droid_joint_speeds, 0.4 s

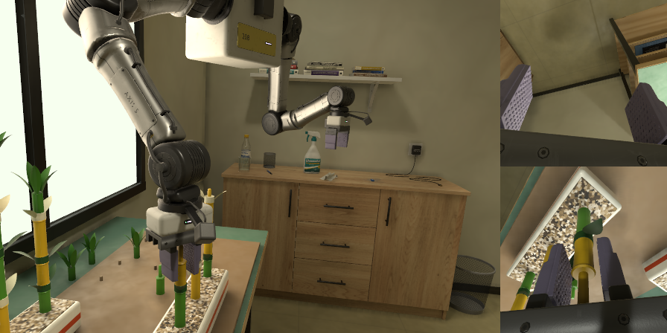R joints 41 67 -93 74 83 -39 22, 360 -563 171, 1 0 -100, -20 -98 0, 28. L joints -16 14 -3 133 14 -115 13, 273 264 309, 0 0 -100, 0 -100 0, 94. Torso joints 651. Base. Camera 758 -923 441, -58 79 -18, 80 60 4

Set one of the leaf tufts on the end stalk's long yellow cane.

[0.06, 0.14, 0.03, 0.20, -0.07, -0.09, 0.08, 0.70, 0.00, 0.00, 0.00, 0.00, 0.00, 0.00, 0.00, 0.00, 0.000, 0.000, 0.000, 0.000]
